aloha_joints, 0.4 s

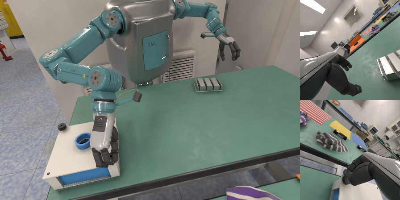R joints 43 73 -32 94 41 -80 72, 509 -566 104, 2 0 -100, 56 -83 1, 0, tips 28 50 117, 22 55 123, 7 58 123. L joints 53 79 -61 139 26 -46 59, 462 238 131, 32 -11 -94, -88 33 -33, 61, tips 15 -9 125, 21 -85 125, 4 -85 125. Torso joints 263. Base. Camera 818 -666 503, -62 53 -57, 69 72 -8
[0.930, 1.380, -1.064, 2.430, 0.452, -0.800, 1.037, 0.63, 0.015, -0.009, 0.125, 0.021, -0.085, 0.125, 0.004, -0.085, 0.125, 0.747, 1.270, -0.557, 1.645, 0.715, -1.395, 1.250, 0.00, 0.028, 0.050, 0.117, 0.022, 0.055, 0.123, 0.007, 0.058, 0.123, 0.263, 0.000, 0.000, 0.000]

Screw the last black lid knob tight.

[0.927, 1.385, -1.064, 2.434, 0.448, -0.797, 1.042, 0.64, 0.015, -0.009, 0.125, 0.021, -0.085, 0.125, 0.004, -0.085, 0.125, 0.751, 1.267, -0.555, 1.654, 0.710, -1.433, 1.284, 0.00, 0.019, 0.058, 0.115, 0.021, 0.044, 0.120, 0.005, 0.045, 0.119, 0.263, 0.000, 0.000, 0.000]
